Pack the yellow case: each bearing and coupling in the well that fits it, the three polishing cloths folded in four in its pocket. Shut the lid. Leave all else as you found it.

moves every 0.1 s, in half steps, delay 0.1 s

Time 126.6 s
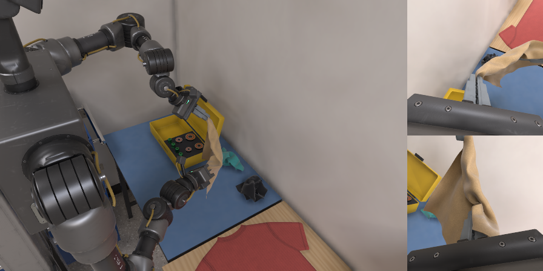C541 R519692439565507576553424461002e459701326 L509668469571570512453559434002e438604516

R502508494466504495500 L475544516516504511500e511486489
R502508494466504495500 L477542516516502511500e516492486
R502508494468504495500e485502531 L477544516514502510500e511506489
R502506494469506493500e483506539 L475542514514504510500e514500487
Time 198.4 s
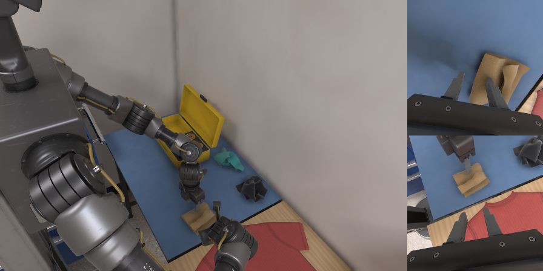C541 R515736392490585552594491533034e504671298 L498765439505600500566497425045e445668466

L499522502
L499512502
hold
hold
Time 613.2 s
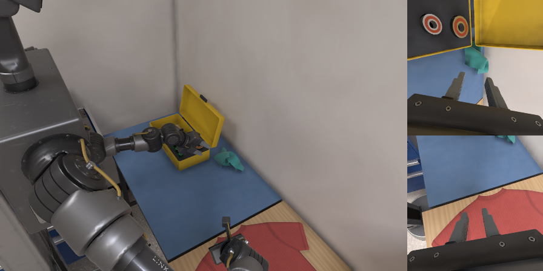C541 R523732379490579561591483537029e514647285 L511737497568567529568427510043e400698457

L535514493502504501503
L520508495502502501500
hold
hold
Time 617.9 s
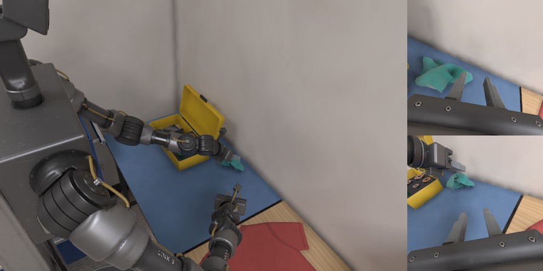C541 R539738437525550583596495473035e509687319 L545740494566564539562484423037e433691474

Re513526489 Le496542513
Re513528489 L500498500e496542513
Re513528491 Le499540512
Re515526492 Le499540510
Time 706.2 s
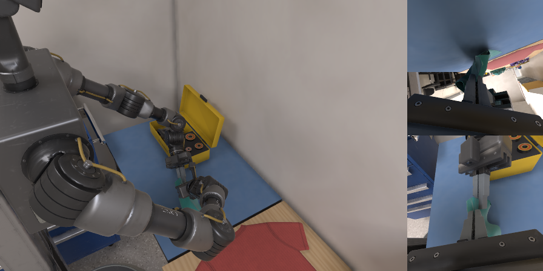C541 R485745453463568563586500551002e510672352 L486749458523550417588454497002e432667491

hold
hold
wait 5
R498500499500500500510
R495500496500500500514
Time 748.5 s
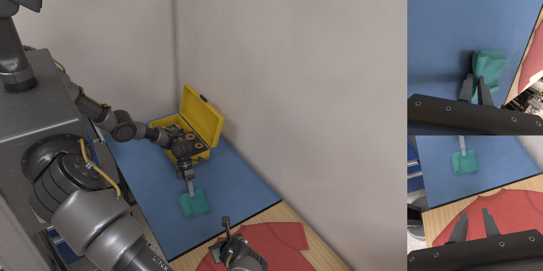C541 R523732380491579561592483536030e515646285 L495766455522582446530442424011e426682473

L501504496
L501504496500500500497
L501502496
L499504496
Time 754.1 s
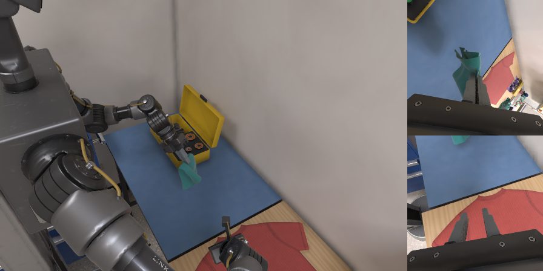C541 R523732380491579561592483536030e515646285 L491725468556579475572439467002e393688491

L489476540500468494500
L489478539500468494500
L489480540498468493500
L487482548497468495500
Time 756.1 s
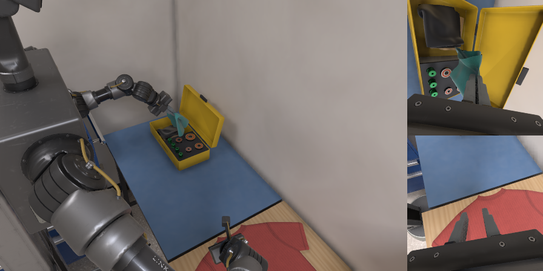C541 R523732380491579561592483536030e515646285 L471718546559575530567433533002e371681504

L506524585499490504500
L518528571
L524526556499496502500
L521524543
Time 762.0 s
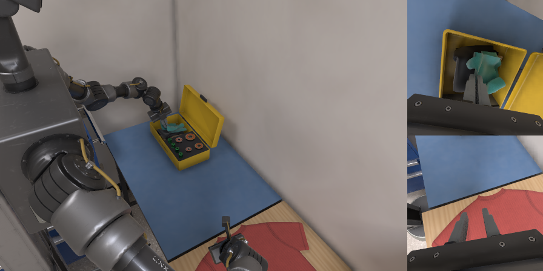C541 R523732380491579561592483536030e515646285 L457752560525596515582471549002e389674511

L486516492
L488514492504500495500
L491512493
L491510495501500496500
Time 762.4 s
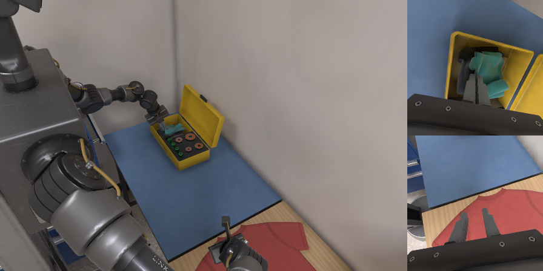C541 R523732380491579561592483536030e515646285 L454755558528594517581467548002e384677509

L495506496
L496504499501500498500
L498502499
hold
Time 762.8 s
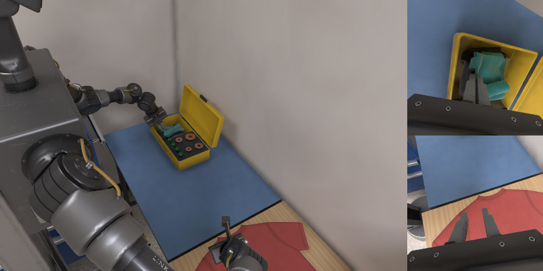C541 R523732380491579561592483536030e515646285 L454756558529594518581466548002e383678508

hold
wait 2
L504500501500500500512
L507498504500500500522
L509498505
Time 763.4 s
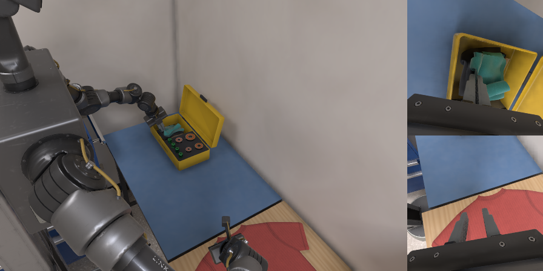C541 R523732380491579561592483536030e515646285 L454756558530594518581466548002e383678508

L507498504
hold
hold
hold
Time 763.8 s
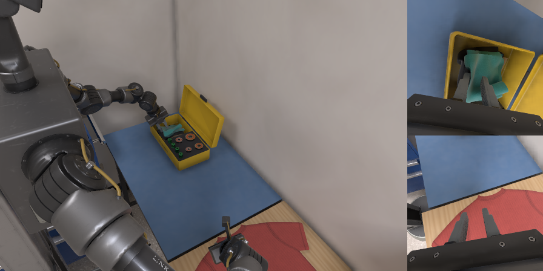C541 R523732380491579561592483536030e515646285 L455756559529594518581466548024e384677509

L500496500
L500486500
L500474500
L501464502
L502462507500500500497
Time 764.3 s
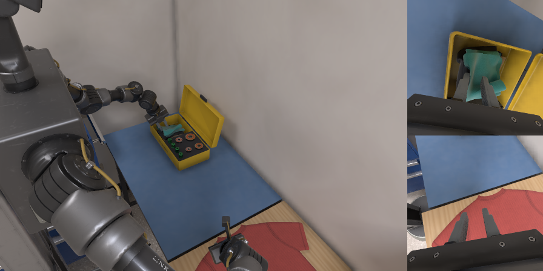C541 R523732380491579561592483536030e515646285 L455752559530594518581466548024e383677509

L510466515
L516472523
L520478526
L517482521
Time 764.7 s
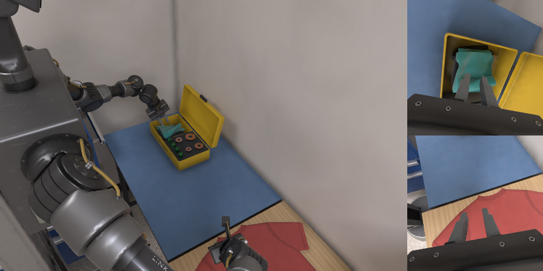C541 R523732380491579561592483536030e515646285 L457746561530594518581465548021e385675511

L514488516
L509490513
hold
hold
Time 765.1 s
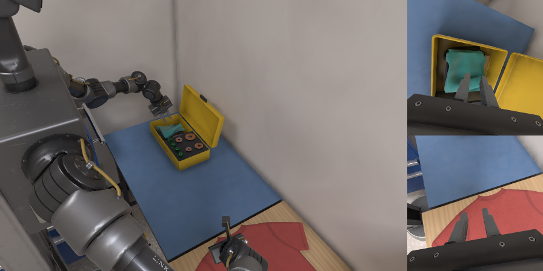C541 R523732380491579561592483536030e515646285 L460743565530594518581466548021e390671513

L500500500
hold
hold
L507508504500500500492
L516518511500500500486
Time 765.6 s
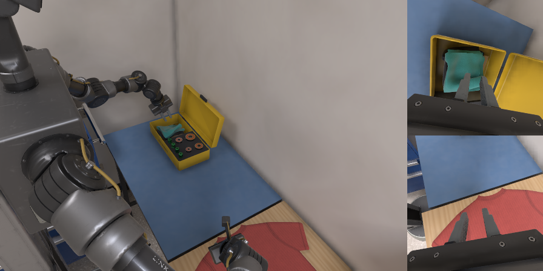C541 R523732380491579561592483536030e515646285 L460743566529594518581466548021e390671513

L523524515
L524528517500500500483
L523532515
L518534511
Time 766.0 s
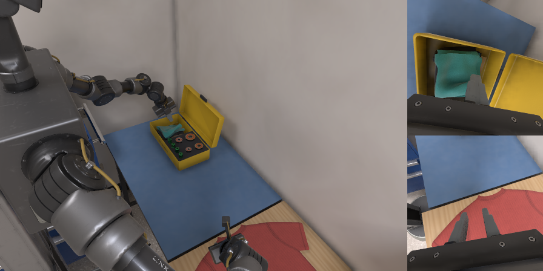C541 R523732380491579561592483536030e515646285 L465749569529594517581466548000e400668514

L511534505
L506530502
L504524499
L502518501
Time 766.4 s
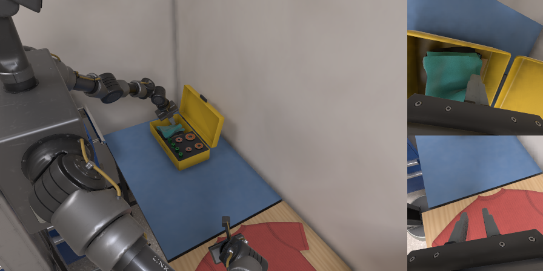C541 R523732380491579561592483536030e515646285 L467755570529594517581466548000e406665514

hold
L500504500
hold
L500500500
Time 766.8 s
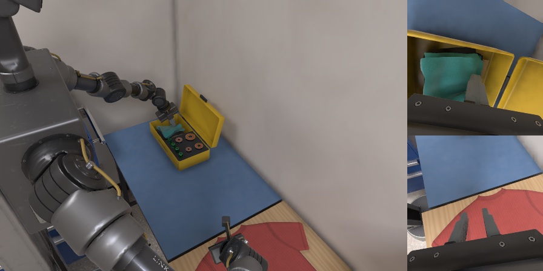C541 R523732380491579561592483536030e515646285 L467757570529594517581466548000e409664513

hold
hold
L504498495
L507498489
L510496486
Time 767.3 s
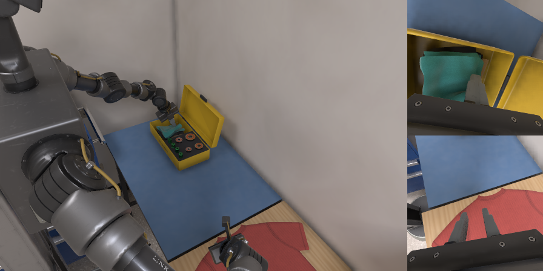C541 R523732380491579561592483536030e515646285 L468757569529594518581466548000e409664513

L512494487
L513494485
L513496485
L513494485
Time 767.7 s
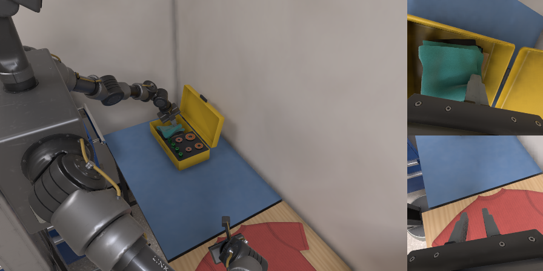C541 R523732380491579561592483536030e515646285 L470756566529594518581466548000e407667511

L512492487
L513492485e494504498
L513494485
L512492487
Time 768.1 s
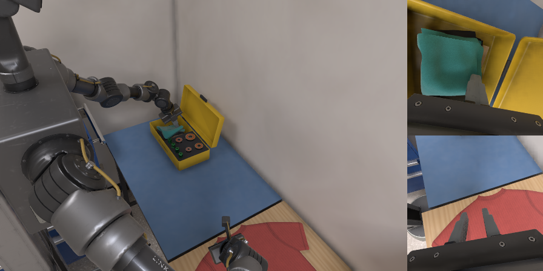C541 R523732380491579561592483536030e515646285 L473754563529594518581466548000e406669511

L512494487
L510494488
L510496488
L507496491
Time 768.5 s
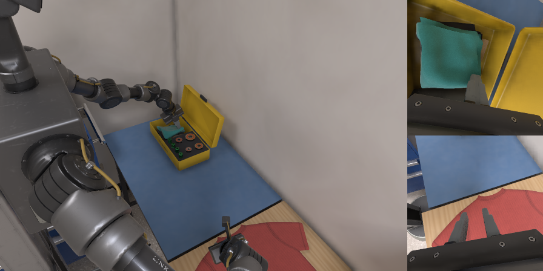C541 R523732380491579561592483536030e515646285 L475753560529594518581466548000e406670510

L506496493
hold
L501500498
hold
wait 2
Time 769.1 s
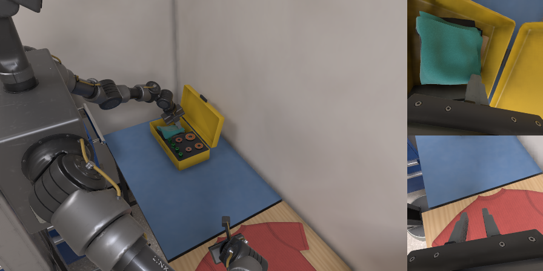C541 R523732380491579561592483536030e515646285 L476753560529594518581466548000e406670509

L498478499
L494458498500500500510
L484440504502500499509
L476438510502500499519
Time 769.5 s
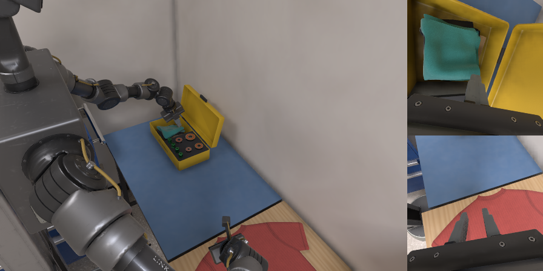C541 R523732380491579561592483536030e515646285 L475747559529594518581466548000e403671510

L472436517501500498500
L474438520501500498526
L476446518501500498500
L479454515501500498520
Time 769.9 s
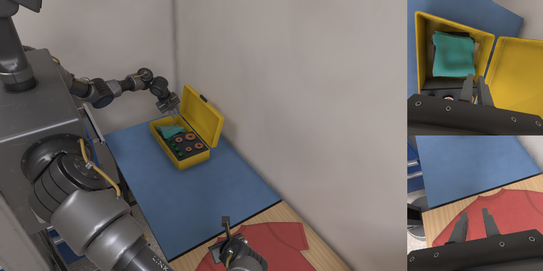C541 R523732380491579561592483536030e515646285 L470734563531593519580464548017e396671512

L482464512
L487470511501500498500
L492484506
L498494501
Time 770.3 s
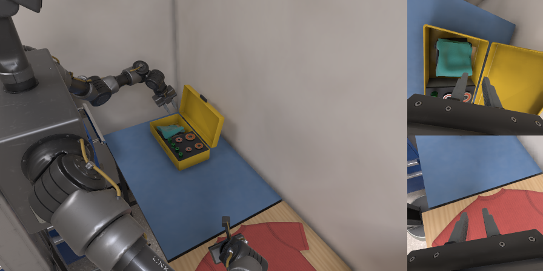C541 R523732380491579561592483536030e515647285 L466727565532593520579462548030e393670514

hold
hold
hold
L507490496504508501503e500492506
L514478494508518502507
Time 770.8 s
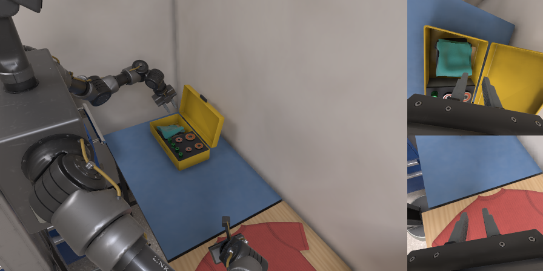C541 R523732380491579561592483536030e515647285 L466727565532593520580462547030e393669515

L521466493512526503500
L521462491513530504507
L524460490515530504500
L524458490515532504504
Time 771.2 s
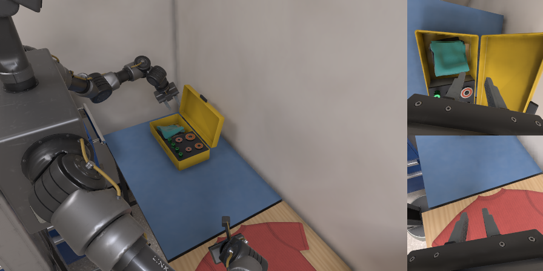C541 R523732380491579561592483536030e515646285 L471719563534591522588461525041e394666517

L524460490513532504500
L523460492513532504504
L525460490513530504500
L524462490515530506505
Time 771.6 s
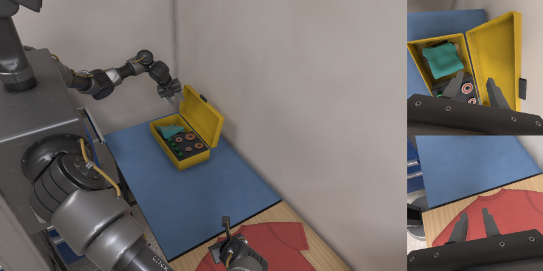C541 R523732380491579561592483536030e515646285 L476711561537590523593462501049e396663519

L524460490515532504500
L524460490513532504504
L525464490513532504500
L529468493513532506504
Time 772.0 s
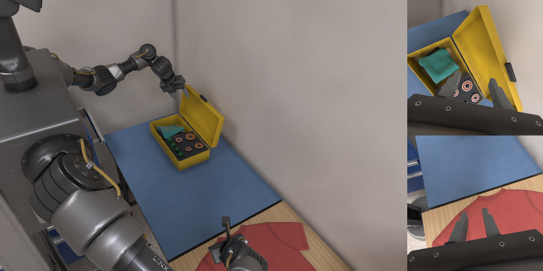C541 R523732380491579561592483536030e515646285 L481703559539589524591466477058e399659521

L531476494513532506500
L532482496512530508503
L532490498512530510500
L533492501512530510504
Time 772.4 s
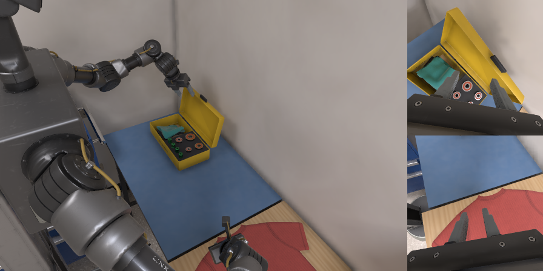C541 R523732380491579561592483536030e515646285 L487699558540589524586473457065e403656522

L534496503512532510500
L534500503512532510503
L536500504511530511500
L536502504511530511504
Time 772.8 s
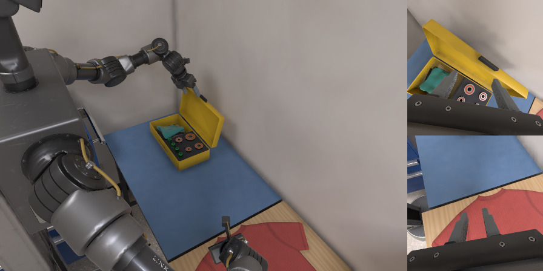C541 R523732380491579561592483536030e515646285 L495699559538590522574485434072e412649522

L536500506512530510500
L534502503510530509500
L531500502510526509500
L526500503509522507503
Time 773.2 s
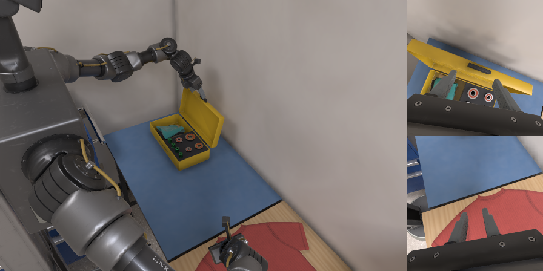C541 R523732380491579561592483536030e515646285 L502700560536591521559495420076e420643521

L520502503507516506500
L513500504505512505500
L508500500503508503500
hold
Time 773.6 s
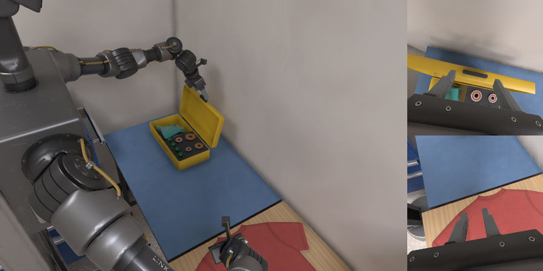C541 R523732380491579561592483536030e515646285 L505700561535591521552500415079e424640520

hold
hold
L501506502
L505514504500500500496
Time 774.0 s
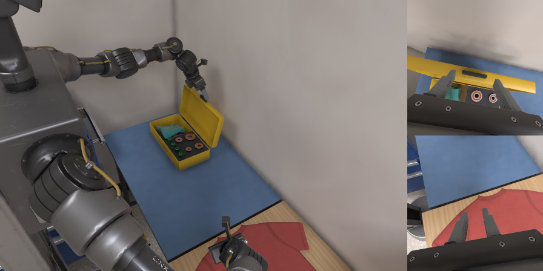C541 R523732380491579561592483536030e515646285 L505700561535591521551500414079e424640520

L507520504
L507520504500500500494
L507518504
L507516504
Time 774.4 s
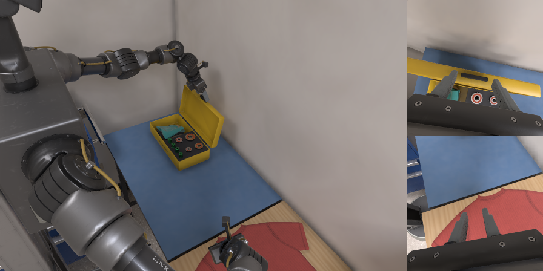C541 R523732380491579561592483536030e515646285 L507704562535591521551500414073e427640518

L505512504
L503510503
hold
hold
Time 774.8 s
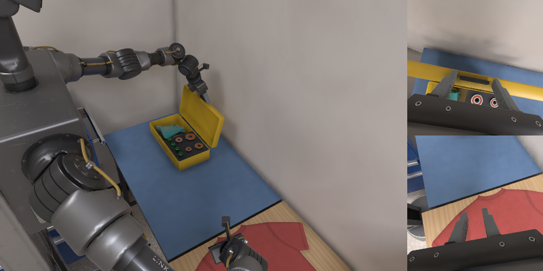C541 R523732380491579561592483536030e515646285 L507707562535591521551500414073e428639517

hold
L500500500500500500496
hold
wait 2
L500500500500500500496
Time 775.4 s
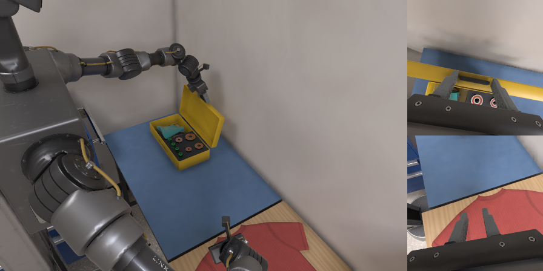C541 R523732380491579561592483536030e515646285 L508707562535591521551500414069e428639517

hold
L500500500500500500496
hold
L500498500500500500496
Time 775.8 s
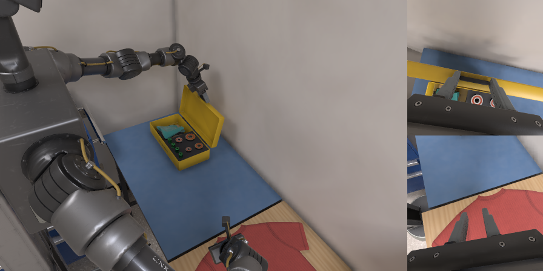C541 R523732380491579561592483536030e515646285 L508707562535591521551500414061e428639517

hold
L500498500501500498496
hold
hold
